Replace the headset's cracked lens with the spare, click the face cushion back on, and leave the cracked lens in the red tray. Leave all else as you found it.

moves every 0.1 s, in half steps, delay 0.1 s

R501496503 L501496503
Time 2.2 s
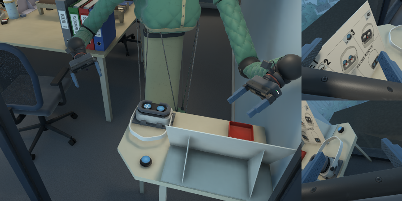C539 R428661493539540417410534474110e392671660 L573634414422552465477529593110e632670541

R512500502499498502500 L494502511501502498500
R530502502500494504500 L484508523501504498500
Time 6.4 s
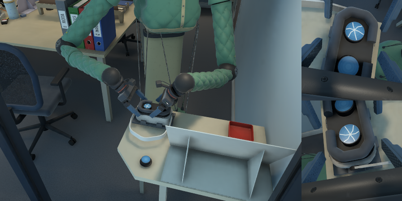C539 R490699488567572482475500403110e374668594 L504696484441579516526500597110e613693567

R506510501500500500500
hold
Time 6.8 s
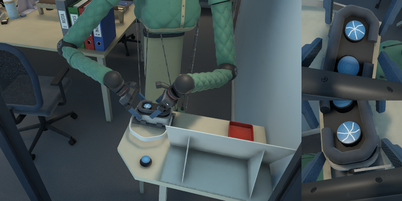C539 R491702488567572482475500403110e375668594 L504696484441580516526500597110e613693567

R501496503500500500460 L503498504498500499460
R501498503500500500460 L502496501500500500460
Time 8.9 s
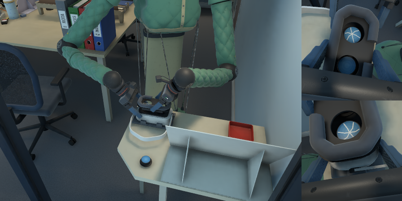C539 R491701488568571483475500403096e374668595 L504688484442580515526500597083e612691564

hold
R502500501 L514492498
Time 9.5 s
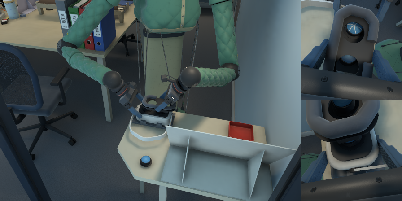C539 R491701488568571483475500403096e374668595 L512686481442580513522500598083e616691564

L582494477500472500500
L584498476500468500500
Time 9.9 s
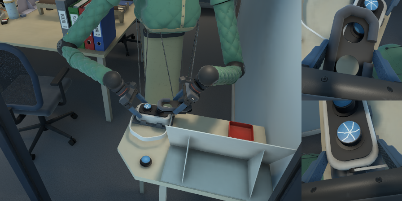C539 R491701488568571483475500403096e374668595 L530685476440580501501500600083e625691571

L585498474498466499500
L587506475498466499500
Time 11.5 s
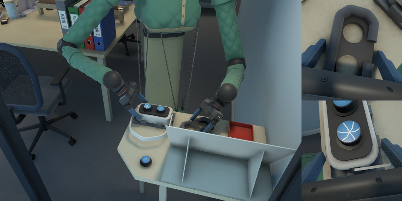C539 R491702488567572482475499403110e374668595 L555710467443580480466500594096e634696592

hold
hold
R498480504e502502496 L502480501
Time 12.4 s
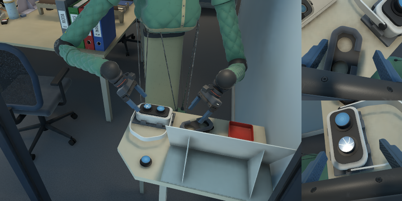C539 R490686481565574482474500403096e372665588 L548692469444580479466500594082e634694586

R511504397503506508493 L400474532499500502493
R508506398502506510500 L398482535
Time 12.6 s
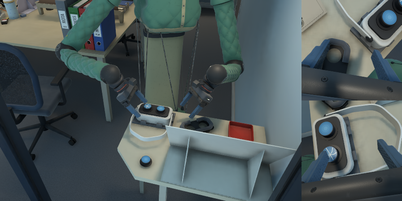C539 R491687467562576482471501404089e379668574 L535688473444580479466500594075e625696584

R509506396502506510493e558514411 L395482538500500500493
R510508399502506510500e560512414 L398482535
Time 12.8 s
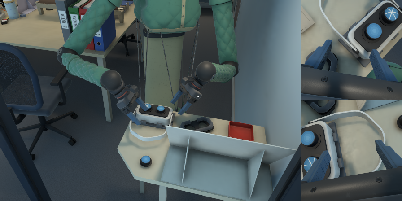C539 R491688458560578481470500405082e382668569 L526687476443580479466500594068e621697583

R512506398502506510493e560506414 L399482533500500500494
R511506397502506510500e561498412 L402482532
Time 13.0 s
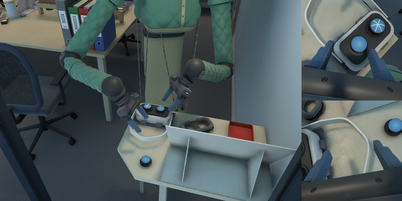C539 R492689444556581481467501405075e391669556 L512685480444580479466500594062e610699582

R509508396502508510494e560494414 L410484530
R507508404502508510500e558492422 L434488522
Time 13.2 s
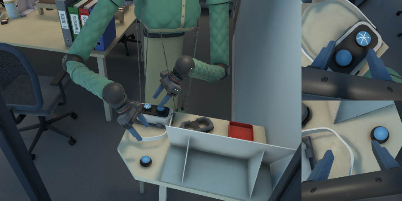C539 R493690435554582481466501406069e394669551 L504684483444580479466500594062e606699581

R508504414502506510497 L458490516
R507502438501504507500 L482492509499500502500
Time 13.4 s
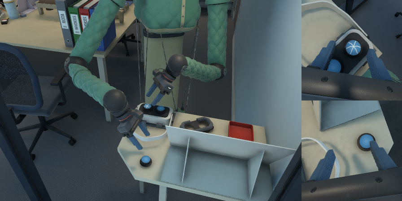C539 R494692424550584481463501407066e400668543 L498683485444580479466500594062e601700581

R505500460 L495496506499500502497
R502498483499502502500
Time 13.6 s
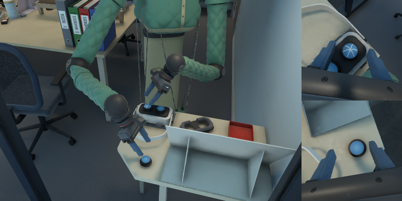C539 R494692418548585481462500407066e404667537 L496682485444580479465500594062e599700581

hold
hold
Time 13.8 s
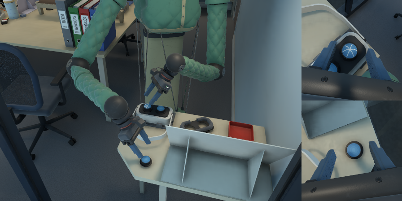C539 R494692416548586480462500408066e405666535 L496682485443580479465500594059e599700581

hold
hold
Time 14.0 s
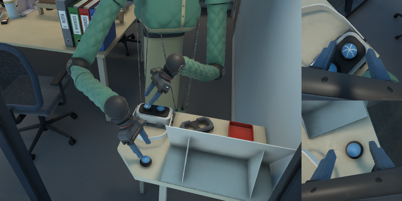C539 R494692416548586480462500408066e405666535 L496682485443580479465500594059e599700581

hold
hold
R504508502 L497510501
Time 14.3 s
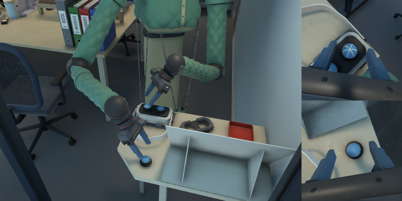C539 R494692416548586480462500408066e405666535 L496683485443580479465500594059e599700581

R506522501 L494524499
R511538501 L494534499e501500503
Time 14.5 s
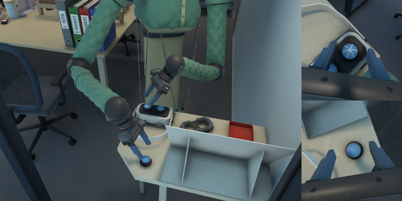C539 R495695416548586480462500408066e406667535 L495685485443580479466500594059e599700582

R512546499 L496540500e503502504
R509546500 L499536502502498501500e501502507
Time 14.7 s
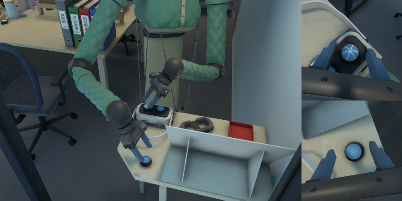C539 R496699416548585480462500408066e407668536 L495689485444580479466500594059e599700582

R505540503 L501526503
R503530504 L501512503500500500500
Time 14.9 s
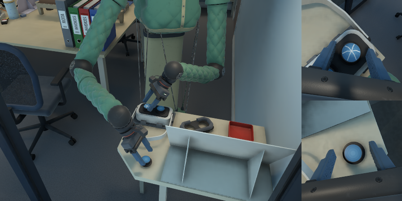C539 R496704416548586480462500408066e408669536 L494693485443580479465499594059e600701584

R501522503
R502510501
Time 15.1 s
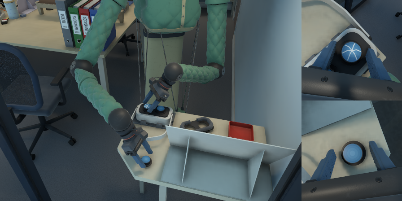C539 R496708416548586480462500408066e409670537 L494694485443580480465499594059e600701585

hold
hold
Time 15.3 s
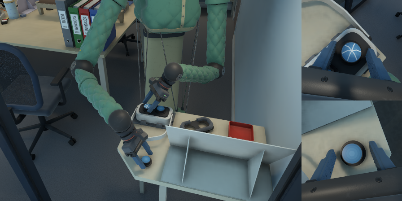C539 R496709416548586480462500408066e409670537 L494694485443580479465499594059e600701585

R501496503502500501460 L502496501500500500460
R501496503502500501460 L502498501500500500460
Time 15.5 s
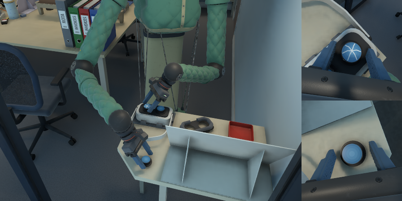C539 R496709416548586480462500408066e409670537 L494694485444580479465499594059e600701585

R501496503499500502460 L501498503500500500460
R501496503497500501460 L501498503500500500461
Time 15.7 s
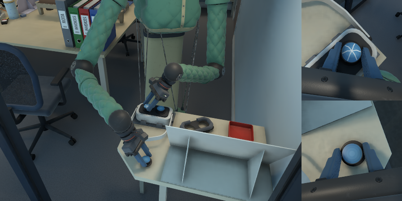C539 R496709416548586481462500408039e409670537 L494694485444580480465499594038e600701584

R501496503500500500490
R502496501500500500490
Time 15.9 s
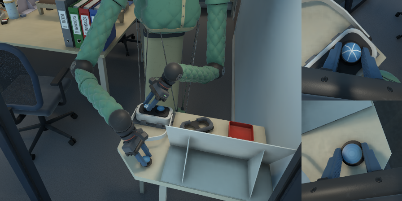C539 R496709416547586480462500408038e409670537 L494694485444580480465499594038e600701584

R502496501500500500490
hold
hold
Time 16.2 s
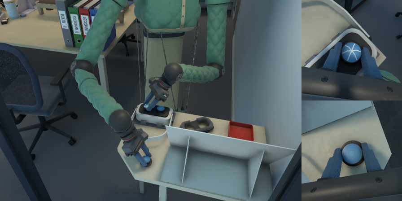C539 R496709416547586481462500408038e409670537 L494694485444580480465499594038e600701584

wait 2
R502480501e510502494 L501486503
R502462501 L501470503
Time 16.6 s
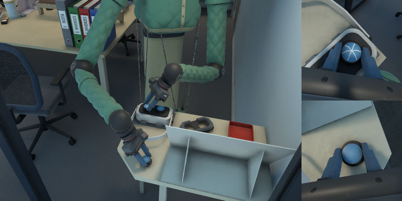C539 R496709416547586481462500408038e409670537 L494694485444580480465499594038e600701584

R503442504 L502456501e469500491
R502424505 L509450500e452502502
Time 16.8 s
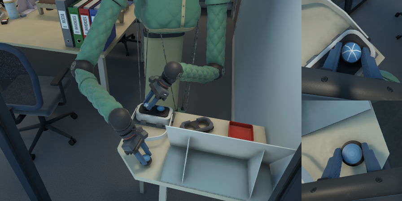C539 R496705416548586480462500408038e409670537 L494691485444580480465499594038e599701583

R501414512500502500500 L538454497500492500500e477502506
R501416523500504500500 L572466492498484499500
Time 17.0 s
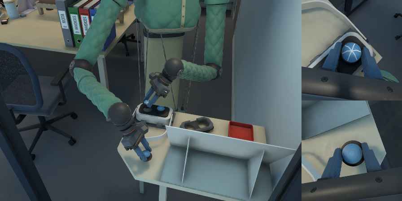C539 R496698416547586480462500408038e408668535 L495686484443580480465499594039e594701584

R504438549500506500500 L594482488498482499500
R503462572500510500500 L605494485500480500500e546502520
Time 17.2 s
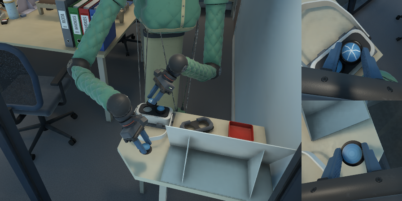C539 R496689418547586479460500408038e405666535 L502682483445580476460500592038e596702586

R502484587500514500500e473520551 L607500486500478500500e519508533
R501494589500514500500e475522557 L605500485500478500500e495512540
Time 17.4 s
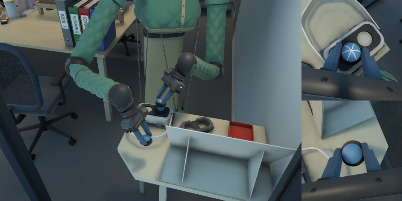C539 R496684428546586477455499411038e400668542 L516682481447580471451500587038e601703591

R500500590501514498500e475520557 L604502486500478500500e506508532
R500498588503514499500e476516555 L605500485498480499500
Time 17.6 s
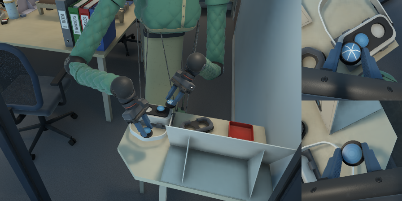C539 R497684435545586475452499412038e398669546 L525682480449580468446499584038e601704594

R503500590502512501500e479516554 L608502484498480499500
R505500590499514502500e479514557 L610502483500478500500e525500517
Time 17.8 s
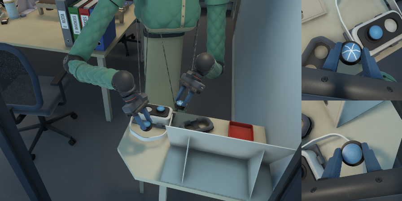C539 R496684445544586473447500415038e395671553 L536682478452580464440500580038e604704598

R504498588500514500500e479512557 L607500486500478500500e480506521
R501496589500514500500e481510558 L607500486501478498500e479504518
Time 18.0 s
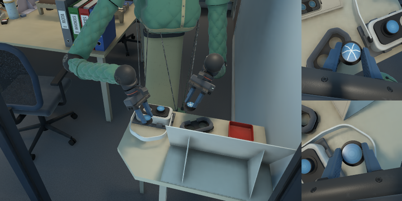C539 R497684455542586470442500418038e392672560 L548683476454580460433499575038e608704600

R499498592500514500500e483512559 L607502486501478498500e506500510
R500500590500514500500e485512560 L609502485501478498500e527498505
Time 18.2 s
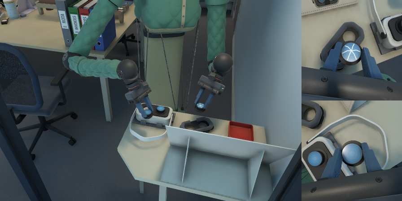C539 R497684464540586468438500421038e389673566 L559683474458580457428499569038e605705603

R504506583502512501500e488512557 L609502485500478500500e529496504
R503512572502510501500 L608504484498480499500e529496501
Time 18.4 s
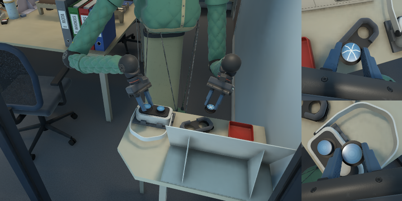C539 R497684474539586466434500425038e387674574 L571683472462580454422499563038e608705604

R501522546500508500500 L605510480498482499500e531494500
R501526521 L600518477500486500500e531494496
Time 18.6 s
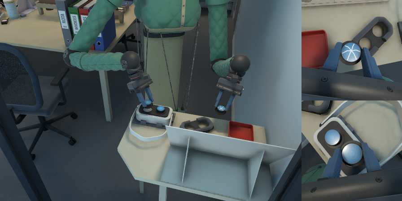C539 R497685482537586465431500428038e386675580 L583684470466580451418500557038e612704605

R501516507 L592524475500490500500e531492493
R501506503 L581530474500494500500e529494492
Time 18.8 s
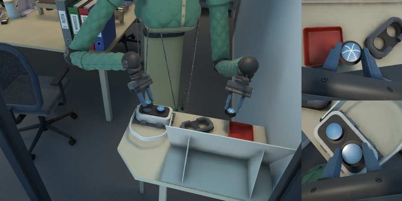C539 R497689484537586464430500429038e386676584 L597687467469580449414499551038e617703605

L559524481e522494491
L537516490498498499500e515496492
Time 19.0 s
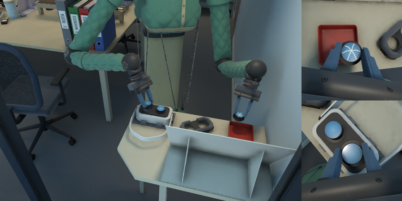C539 R497690484537586464430500429038e386676584 L603689464469580448413499550038e618703605

L518506496e507498495
hold
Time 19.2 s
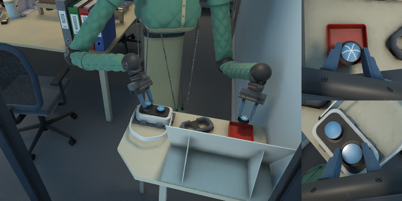C539 R497690484537586464430500429038e386676584 L607692462470580448413499550038e620702605

hold
L501498503
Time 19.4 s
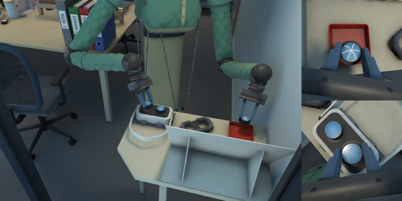C539 R497690484537586464430500429038e386676584 L608692462470580447413500549038e620702605

hold
hold
R502504501 L497504492
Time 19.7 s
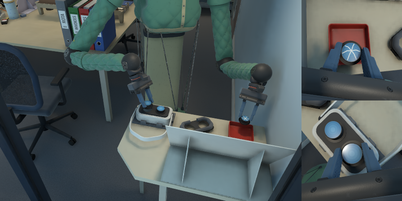C539 R497690484537586464430500429038e386676584 L608692462470580447413500549038e620702605

R502512501 L491512482
R501516503 L488528476501500498500
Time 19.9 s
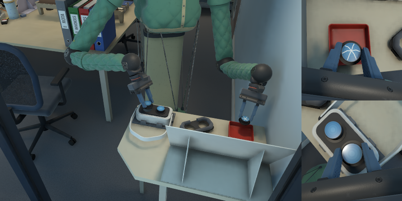C539 R497690484537586464430500429038e386676584 L607692462470580447413500549038e620702605

R501514503 L489540474
R501512503 L493542483
